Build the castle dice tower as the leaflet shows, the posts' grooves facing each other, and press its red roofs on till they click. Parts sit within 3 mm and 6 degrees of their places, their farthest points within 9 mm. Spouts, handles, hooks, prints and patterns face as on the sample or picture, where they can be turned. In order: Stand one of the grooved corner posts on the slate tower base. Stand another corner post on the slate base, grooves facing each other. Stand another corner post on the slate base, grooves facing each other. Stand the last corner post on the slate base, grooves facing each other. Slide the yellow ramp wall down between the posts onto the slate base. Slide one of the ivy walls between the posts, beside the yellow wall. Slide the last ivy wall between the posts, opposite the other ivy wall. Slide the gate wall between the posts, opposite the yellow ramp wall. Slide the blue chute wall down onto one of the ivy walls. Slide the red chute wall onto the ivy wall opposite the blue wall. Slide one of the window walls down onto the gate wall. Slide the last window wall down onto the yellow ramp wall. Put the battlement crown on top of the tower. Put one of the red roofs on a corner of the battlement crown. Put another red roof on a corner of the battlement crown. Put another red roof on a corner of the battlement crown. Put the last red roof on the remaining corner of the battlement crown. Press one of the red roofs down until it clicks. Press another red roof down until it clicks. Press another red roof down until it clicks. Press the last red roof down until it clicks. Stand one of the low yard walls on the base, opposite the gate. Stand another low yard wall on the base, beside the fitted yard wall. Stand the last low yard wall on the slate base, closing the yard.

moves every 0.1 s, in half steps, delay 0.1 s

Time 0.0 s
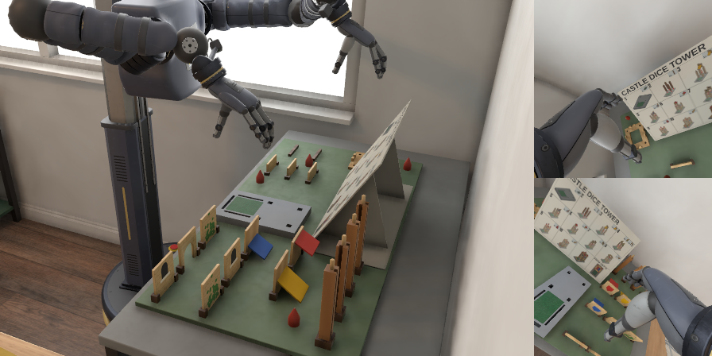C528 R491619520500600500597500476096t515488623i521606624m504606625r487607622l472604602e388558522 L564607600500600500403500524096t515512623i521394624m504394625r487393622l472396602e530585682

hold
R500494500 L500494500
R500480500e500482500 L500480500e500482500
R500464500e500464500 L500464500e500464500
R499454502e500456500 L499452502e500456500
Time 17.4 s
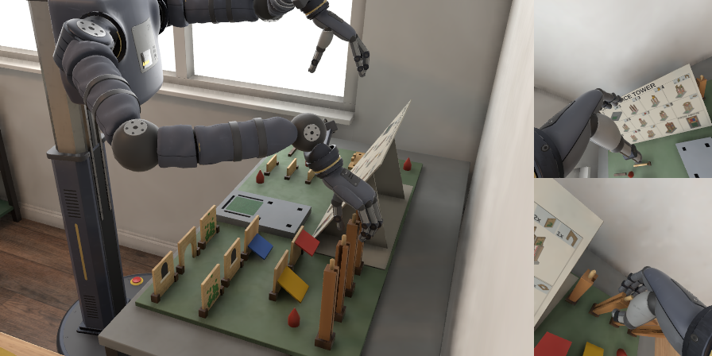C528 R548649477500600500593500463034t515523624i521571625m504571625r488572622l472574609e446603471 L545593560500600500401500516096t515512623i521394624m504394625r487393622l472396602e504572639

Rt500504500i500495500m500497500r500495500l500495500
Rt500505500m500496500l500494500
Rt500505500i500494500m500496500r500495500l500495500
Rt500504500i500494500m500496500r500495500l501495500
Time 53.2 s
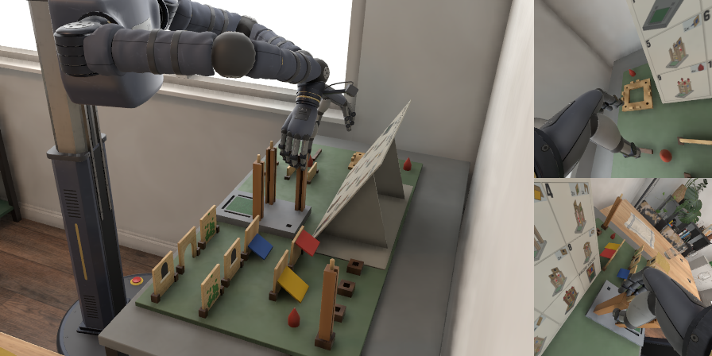C528 R527650552500600499465499406033t515523624i521571625m504571625r487570622l472572609e485575522 L554660631500600500400500490088t515505625i521403627m504401625r488400622l472400605e485604697

hold
hold
hold
R500484500
R498464499
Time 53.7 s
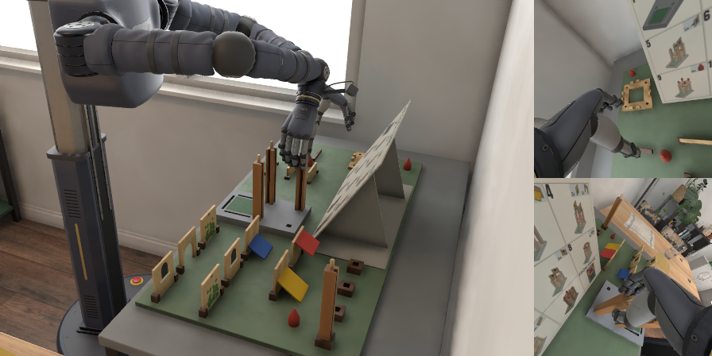C528 R527649552500600499465499406034t515523624i521571625m504571625r487572622l472574609e485574522 L554660631500600500400500490088t515505625i521403627m504401625r488400622l472400605e485604697

R498444499
R499434496500498500500e493446496
R502440471500488500500e486434480
R503454442500478500500e478444454
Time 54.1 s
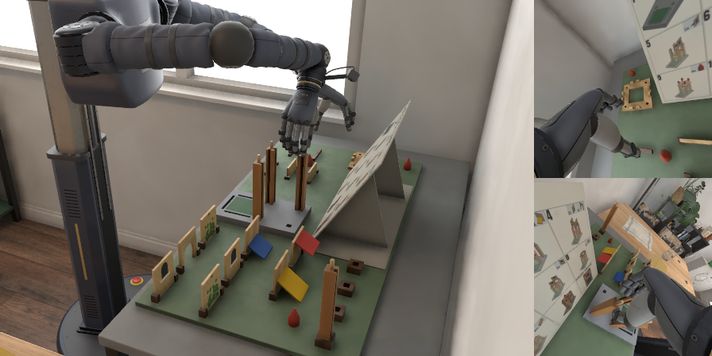C528 R527637551500600499467500406034t515523624i521571625m504571625r487572622l472574609e484563519 L554660631500600500400500490088t515505625i521403627m504401625r488400622l472400605e485604697

R502474420500470500500
R502492408500464500500
R503502406500464500500
R504502408500464500500
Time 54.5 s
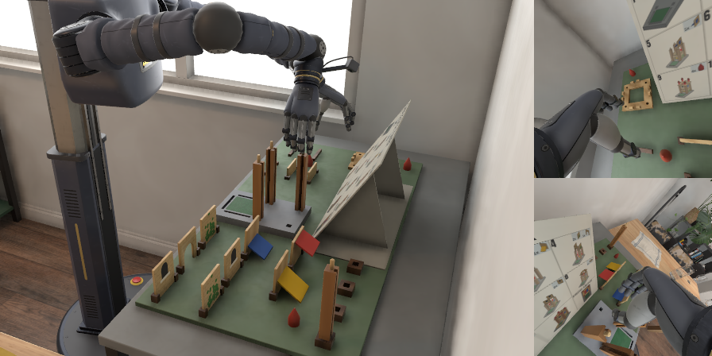C528 R528632532500600500490500400034t515523624i521571625m504571625r487572622l472574609e476558503 L554660631500600500400500490088t515505625i521403627m504401625r488400622l472400605e485604697

R504500408500462500500
R504500408500462500500
R502502408500464500500
R502502408500464500500
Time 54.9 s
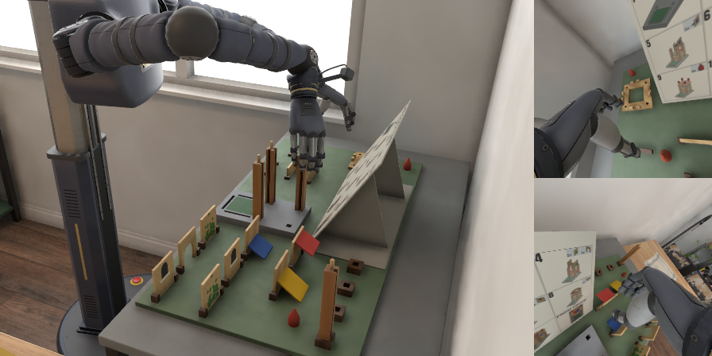C528 R530632509500600500523500403034t515523624i521571625m504571625r487572622l472574609e465557486 L554660631500600499400500490088t515505625i521403627m504401625r488400622l472400605e485604697

R504502408498464499500
R504500408498464499500e437502444
R504500408500462500500e434512446
R504502408500462500500
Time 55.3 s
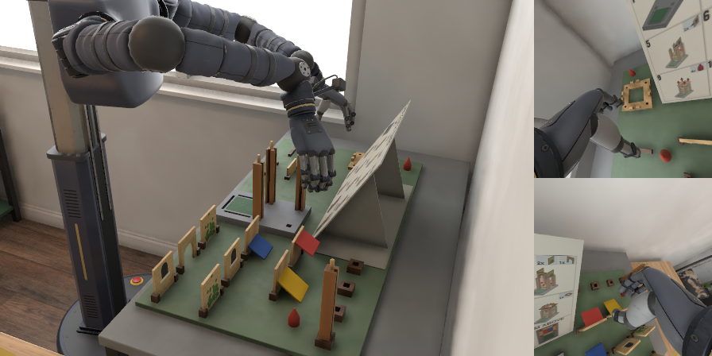C528 R531633489500600500549500413034t515523624i521571625m504571625r487572622l472574609e451559472 L554660631500600499400500490088t515505625i521403627m504401625r488400622l472400605e485604697

R503502406501464498500
R502502408501464498500
R504502408500464500500e446534467
R504500408498462499500e456530474
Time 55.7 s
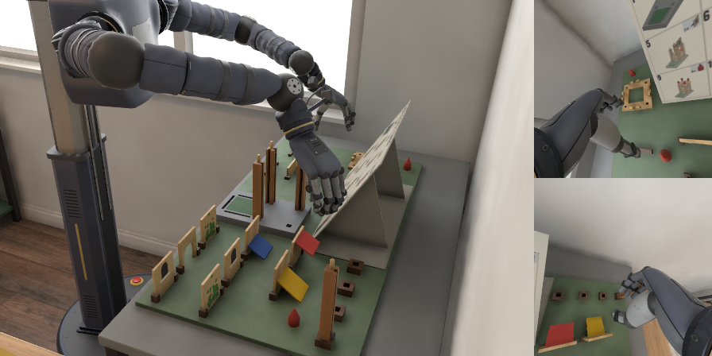C528 R532633471500600501569500428034t515523624i521571625m504571625r487572622l472574609e438565463 L554660631500600500400500490088t515505625i521403627m504401625r488400622l472400605e485604697

R502502408498462499500e462516483
R504502408500464500500
R505508413500464500500
R502514420498468499500
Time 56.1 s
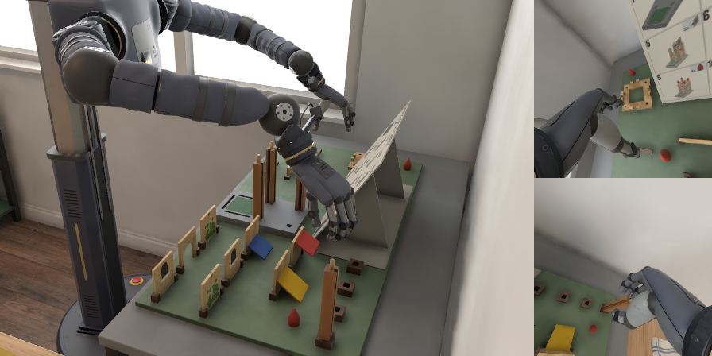C528 R533634450500600501587501450034t515523624i521571625m504571625r487572622l472574609e433569461 L554660631500600500400500490088t515505625i521403627m504401625r488400622l472400605e485604697

R501518448498478499500
R500520475498488499500
R501514492
hold
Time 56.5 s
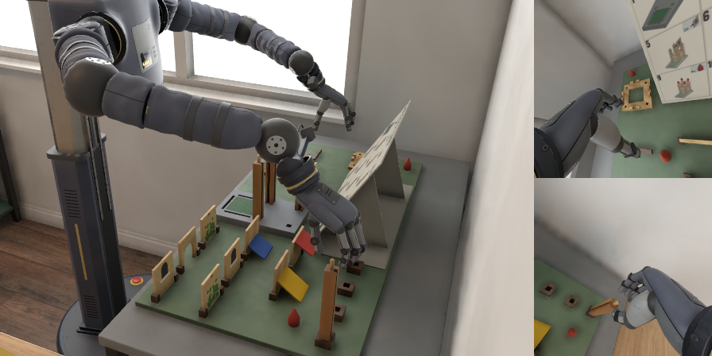C528 R533638440500600500593500463034t515523624i521571625m504571625r487572622l472574609e433572461 L554660631500600500400500490088t515505625i521403627m504401625r488400622l472400605e485604697

R499498502500500500500
hold
R500500500
hold
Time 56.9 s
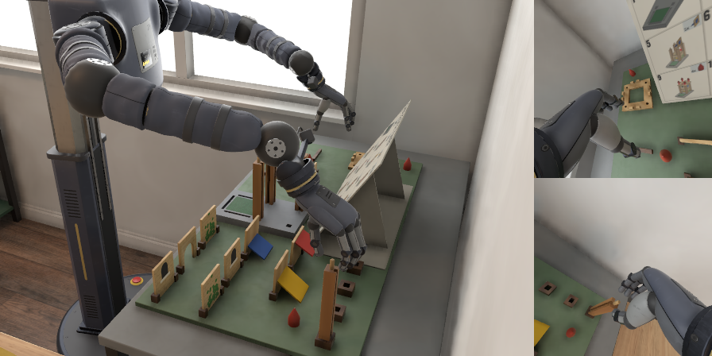C528 R534638440500600500593500463034t515523624i521571625m504571625r487572622l472574609e433572461 L554660631500600500400500490088t515505625i521403627m504401625r488400622l472400605e485604697

hold
hold
R500514500
R500528500
R500536500
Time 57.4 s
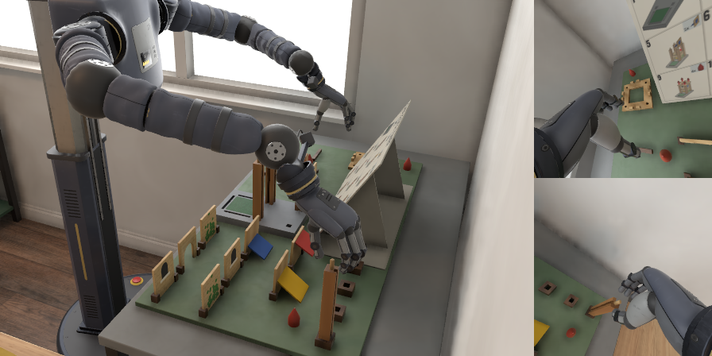C528 R534641440500600500593500463034t515523624i521571625m504571625r487572622l472574609e434573461 L554660631500600500400500490088t515505625i521403627m504401625r488400622l472400605e485604697

R500540500
R498536499e508508503
R498526499e508502503
R499514502
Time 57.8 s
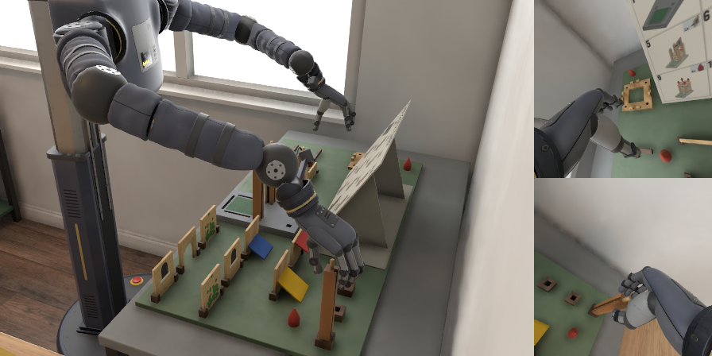C528 R534648440500600500593500463034t515523624i521571625m504571625r487572622l472574609e436575461 L554660631500600500400500490088t515505625i521403627m504401625r488400622l472400605e485604697

hold
hold
Rt500504500i500496500m500496500r500495500l500496500
Rt500505500i500495500l500495500
Rt500505500i500495500m500495500r500494500l501495500
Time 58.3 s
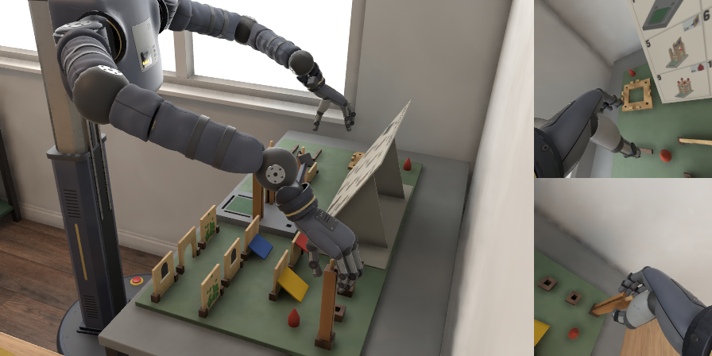C528 R534649440500600500593500463030t515524624i521569625m504569625r487569622l472572609e436575461 L554660631500600500400500490088t515505625i521403627m504401625r488400622l472400605e485604697

Rt500504500i500495500m500495500r500494500l501495500
Rt500504500i500495500m500495500r500494500l500495500
Ri500495500m500495500r500494500l500495500
Rt500499500i500499500m499500500r500495500l500494500
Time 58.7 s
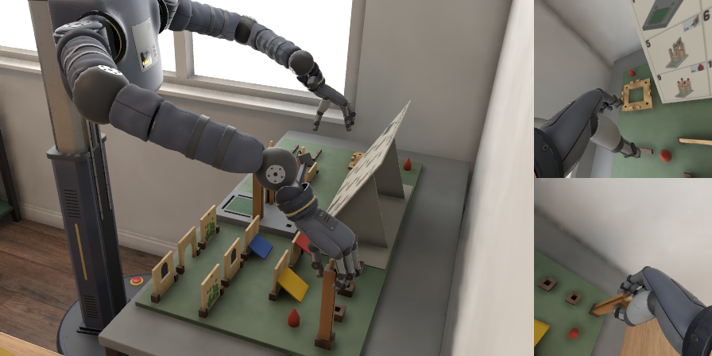C528 R534649440500600500593500463020t515528625i521563626m504563625r487561622l472564609e436575461 L554660631500600500400500490088t515505625i521403627m504401625r488400622l472400605e485604697

Rt500506498i500497499m500499499
Rt501514496i500494498m500498499
Rt502518495i499492497m500496498
Rt502516495i499491497
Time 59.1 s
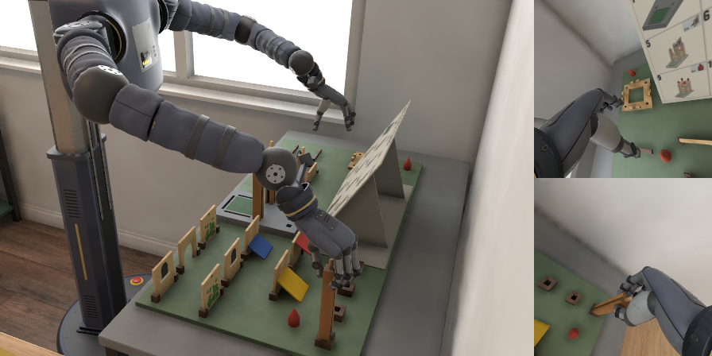C528 R534649440500600500593500463018t515531624i521563626m504563625r487558622l472560609e436575461 L554660631500600500400500490088t515505625i521403627m504401625r488400622l472400605e485604697

Ri499490497m500494498r500499500l500499500
hold
Rt501515496i500489497
hold
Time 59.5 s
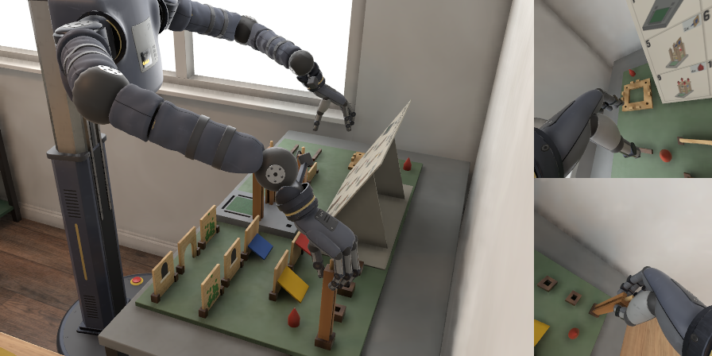C528 R534649440500600500593500463017t516531624i521563626m504563625r487557622l472559609e436575461 L554660631500600500400500490088t515505625i521403627m504401625r488400622l472400605e485604697

R500496500
R500484500
R499468502
R499450510500496500500
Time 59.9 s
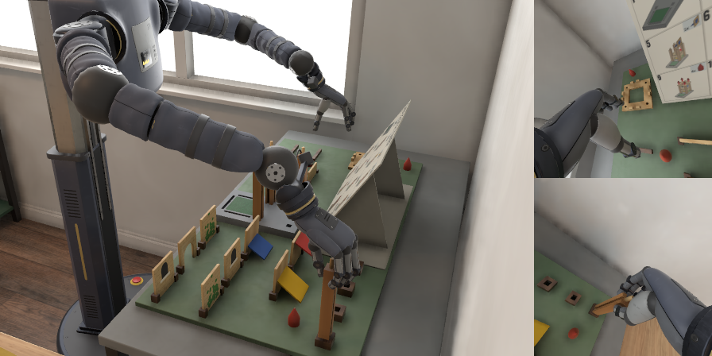C528 R534646440500600500593500463017t515531624i521563626m504563625r487557622l472559609e435574461 L554660631500600500400500490088t515505625i521403627m504401625r488400622l472400605e485604697

R496440524500488500500
R491448545500478500500
R489464564500468500500
R488476572500466500500
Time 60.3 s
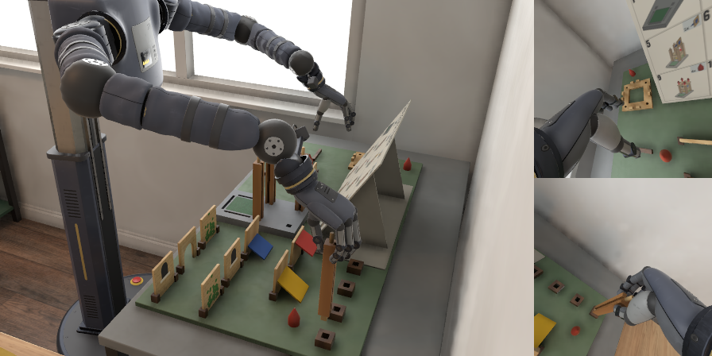C528 R532636448500600500597500475017t515531624i521563626m504563625r487557622l472559609e430572459 L554660631500600500400500490088t515505625i521403627m504401625r488400622l472400605e485604697

R490480573502464501500e484490497
R490484573502464501500
R490484573500464500500
R487486574500464500500
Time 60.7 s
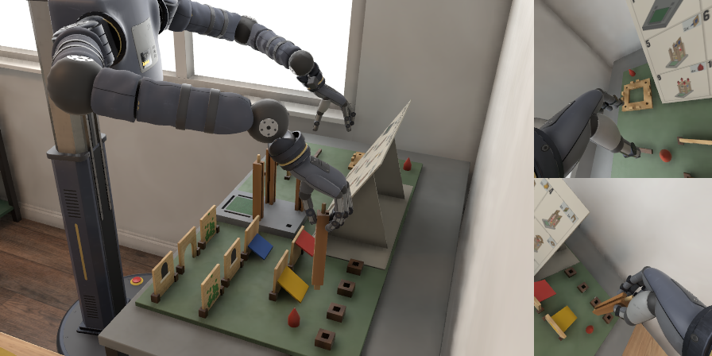C528 R530632464500600500600500502017t515531624i521563626m504563625r487557622l472559609e427570459 L554660631500600500400500490088t515505625i521403627m504401625r488400622l472400605e485604697

R488484572502466501500
R488484572502466501500
R490484573500464500500
R490484573500464500500
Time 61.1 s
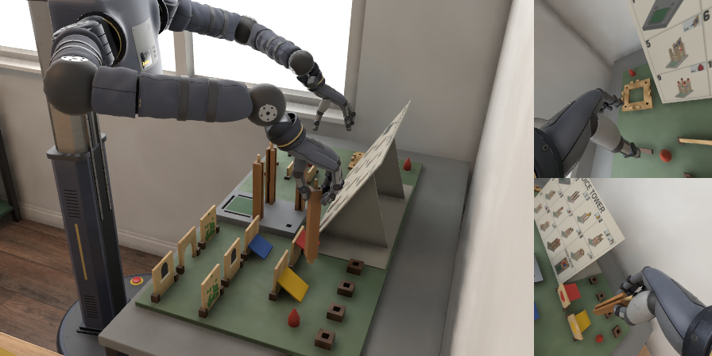C528 R527628480500600500596500529017t515531624i521563626m504563625r487557622l472559609e426571459 L554660631500600500400500490088t515505625i521403627m504401625r488400622l472400605e485604697

R490486573502464501500e511492504
R490486573502466501500e515490505
R488488572500466500500e517494506
R488492572500464500500e521498507
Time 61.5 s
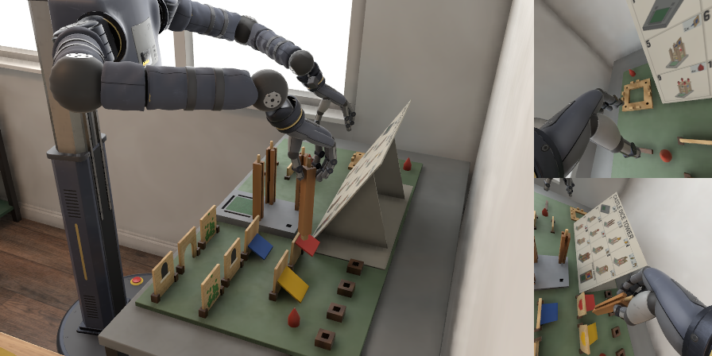C528 R524625498500600500582500557017t515531624i521563626m504563625r487557622l472559609e430569460 L554660631500600500400500490088t515505625i521403627m504401625r488400622l472400605e485604697

R490496573500464500500e525498508
R490508573502466501500
R489520570502466501500
R488534572500464500500
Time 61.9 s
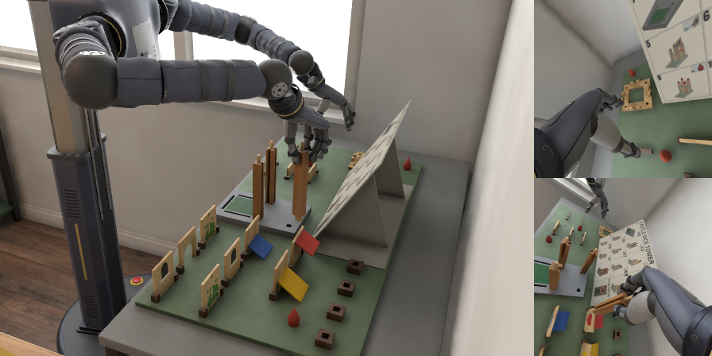C528 R521627514500600500564499577017t515531624i521563626m504563625r487557622l472559609e436570462 L554660631500600500400500490088t515505625i521403627m504401625r488400622l472400605e485604697

R488548572500466500500
R492552567502468501500e542518519
R492548561502470501500e537516517
R493536544501478498500e525512513
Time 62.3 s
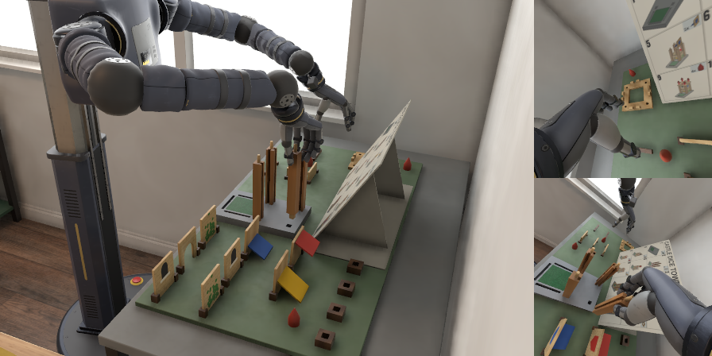C528 R519636528500600501545500589017t515531624i521563626m504563625r487557622l472559609e445574466 L554660631500600500400500490088t515505625i521403627m504401625r488400622l472400605e485604697

R495522526501488498500e518506510
R496508511500494500500e507506504 Le502498501
hold
R498500499
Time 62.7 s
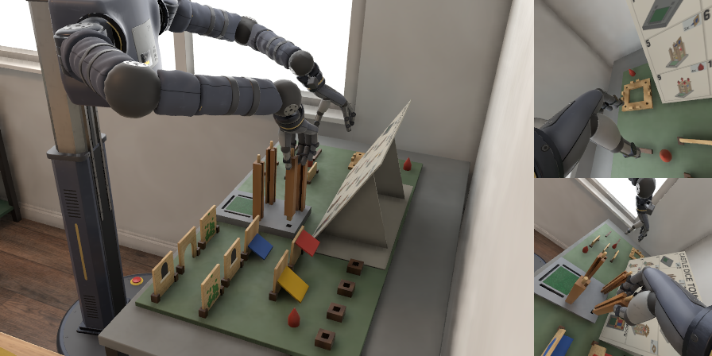C528 R518640533501600501537499593017t515531624i521563626m504563625r487557622l472559609e447575467 L554660631500600499400500490088t515505625i521403627m504401625r488400622l472400605e485603697

hold
hold
hold
hold
R500508500
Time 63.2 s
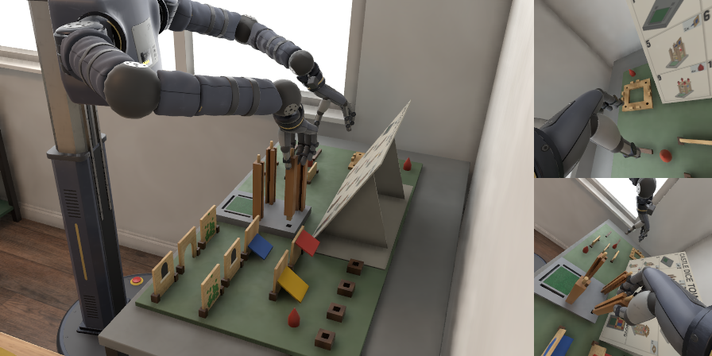C528 R518640533501600501537499593017t515531624i521563626m504563625r487557622l472559609e447575467 L554660631500600500400500490088t515505625i521403627m504401625r488400622l472400605e485603697

R500516500500498500500
R498516499
R500512500500498500500
R500508500
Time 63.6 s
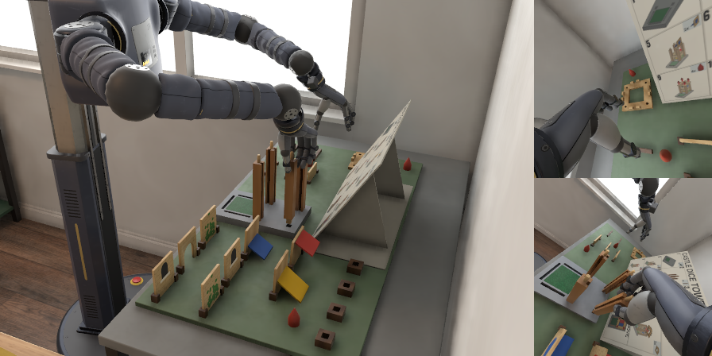C528 R518643533500600501536499593017t515531624i521563626m504563625r487557622l472559609e448577467 L554660631500600500400500490088t515505625i521403627m504401625r488400622l472400605e485603697

R500506500
R500504500
R500504500
R500504500
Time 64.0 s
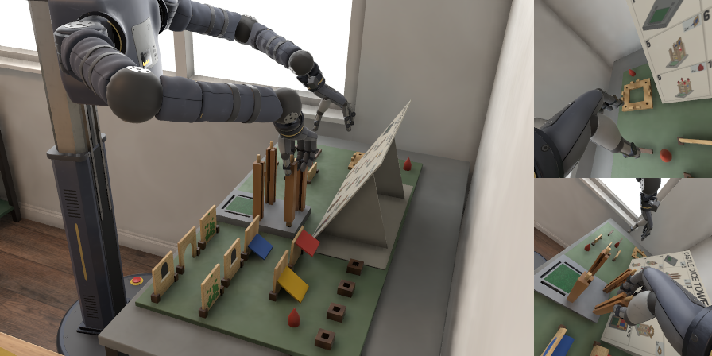C528 R518645533500600501536499593017t515531624i521563626m504563625r487557622l472559609e448577468 L554660631500600500400500490088t515505625i521403627m504401625r488400622l472400605e485603697

R500504500
R500506500
R498508499
hold
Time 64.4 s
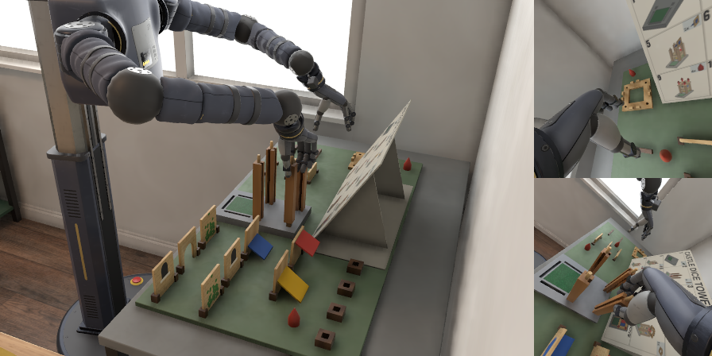C528 R518646533501600501536499593017t515531624i521563626m504563625r487557622l472559609e448578468 L554660631500600500400500490088t515505625i521403627m504401625r488400622l472400605e485603697

R500504500
R500504500
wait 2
R498510499t501517494i499488496m501494498
R498518499t501518494
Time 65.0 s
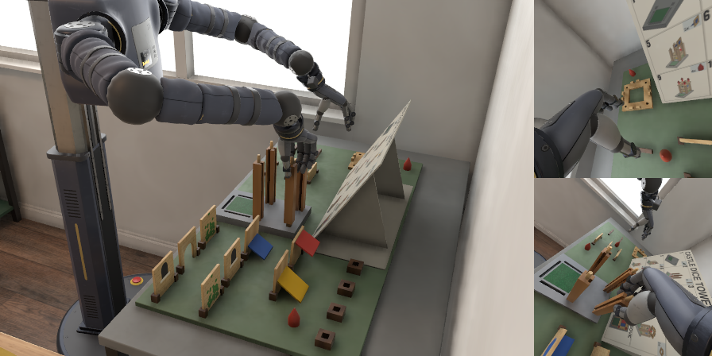C528 R518646533501600501536499593017t515531624i521563626m504563625r487557622l472559609e448578468 L554660631500600500400500490088t515505625i521403627m504401625r488400622l472400605e485603697

R501520498
R501520498
R499520497500500500500
R499518497
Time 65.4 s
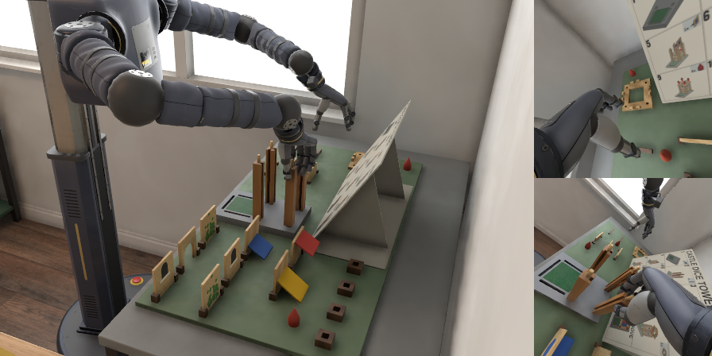C528 R518649533501600501536499593017t515531624i521563626m504563625r487557622l472559609e448580468 L554660631500600499400500490088t515505625i521403627m504401625r488400622l472400605e485603697

hold
R498512499
hold
hold
hold
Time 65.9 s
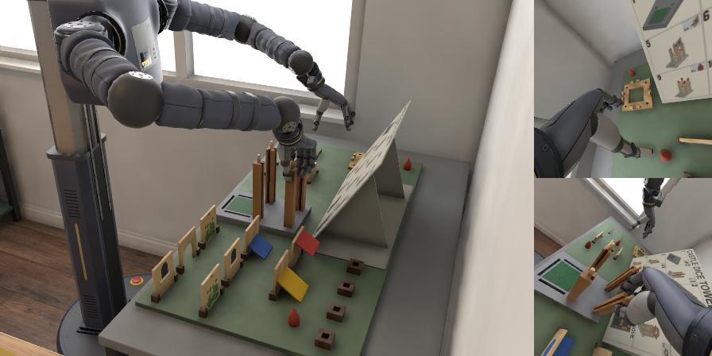C528 R518649533501600501536499593017t515531624i521562625m504563625r487557622l472559609e448580468 L554660631500600499400500490088t515505625i521403627m504401625r488400622l472400605e485603697

R499506497
R499500497500500500500t501513496i500491497m500495498
Rt500505499i500497499m500498499
Rt500499500i500501500m500501500r500501500l500501500
Rt500498500i500502500m500502500r500503500l500503500
Rt500497500i500503500m500503500r500504500l500504500
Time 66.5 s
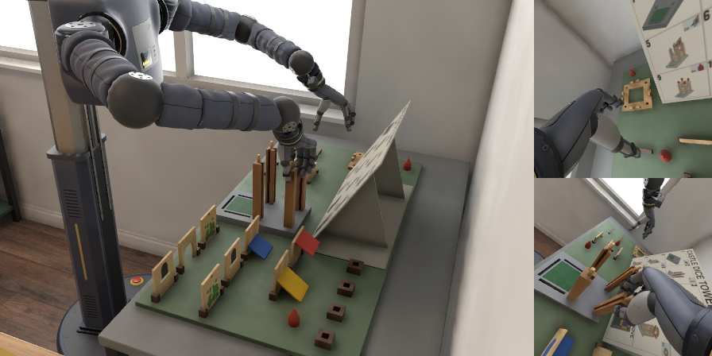C528 R518649533502600501536498593021t515529624i521564626m504565625r487558622l472560609e448580468 L554660631500600500400500490088t515505625i521403627m504401625r488400622l472400605e485603697

Rt500496500i500504500m500504500r500505500l500505500
Rt500494500i500507500m500506500r500512500l500509500
Ri500505500r500509500l501509500
Rr500508500l500508500
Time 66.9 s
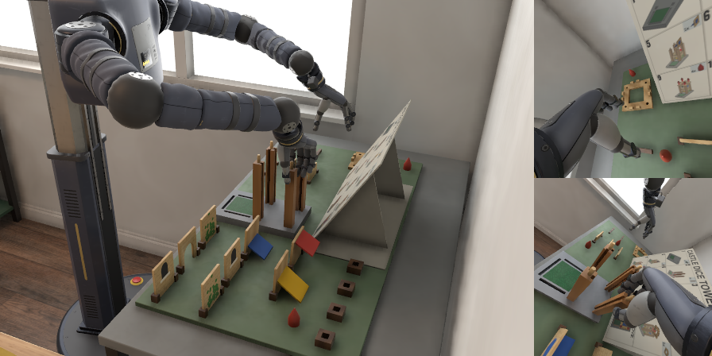C528 R518649533501600501536499593031t515524624i521570626m504570625r487567622l472568609e448580468 L554660631500600500400500490088t515505625i521403627m504401625r488400622l472400605e485603697

Rr500503500
hold
hold
hold
R500482500
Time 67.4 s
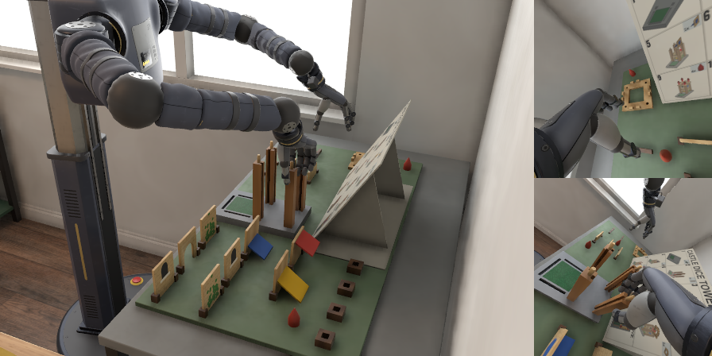C528 R518649533501600501536499593034t514522624i521571626m504571625r487572622l472574609e448580468 L554660631500600500400500490088t515505625i521403627m504401625r488400622l472400605e485603697

R500464500e497482497
R498446499e493472496 Le500500500
R496436499500498500500e489474494
R497438490500492500500e494478498
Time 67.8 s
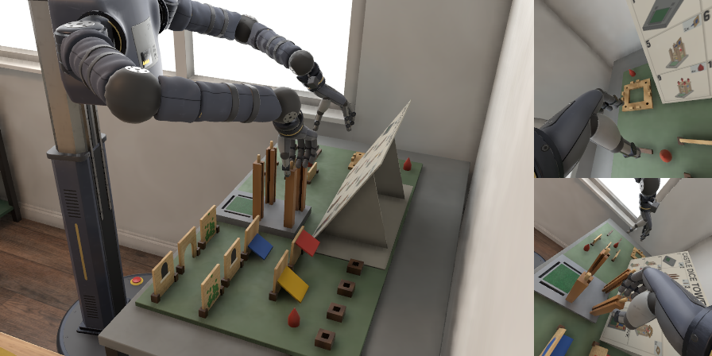C528 R518638533502600501535498594034t514522624i521571626m504571625r487572622l472574609e446575467 L554660631500600500400500490088t515505625i521403627m504401625r488400622l472400605e485603697

R497450478500482500500t501504500i500495500m500496500r500495500l500496500
R497474467502474501500t501505500i500494500m500495500r500494500l500495500
R497498459499466502500i500494500m500495500r500494500
R496516456499464502500t500504500i500495500m500495500r500495500l500495500
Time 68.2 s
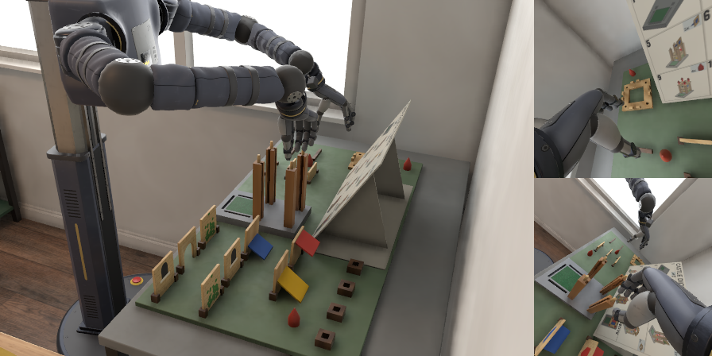C528 R517632527502600502521498598026t515526624i521566626m504567625r487567622l472570609e446575466 L554660631500600499400500490088t515505625i521403627m504401625r488400622l472400605e485604697

R496522456500464500500m500496500l500496500
R494522456500464500500t500503500
R494524456499464502500t500501500i500498500e518508510
R494526456498464499500t500506498i500496498m500498499
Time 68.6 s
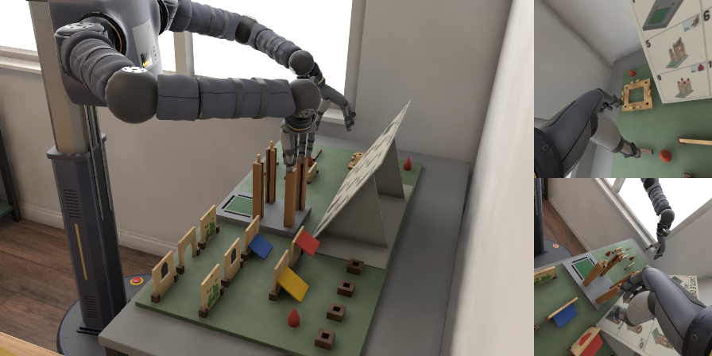C528 R516636517501600502493498600018t515529624i521562626m504563625r487563622l472565609e449578468 L554660631500600500400500490088t515505625i521403627m504401625r488400622l472400605e485604697

R495524458498464499500t500501500i500499500m500499500
R496526456497464501500t500505499i500498499m500498499
R496526456500464500500t501508498i500496499m500497499
R494526456500464500500t500499501i500502500m500501500
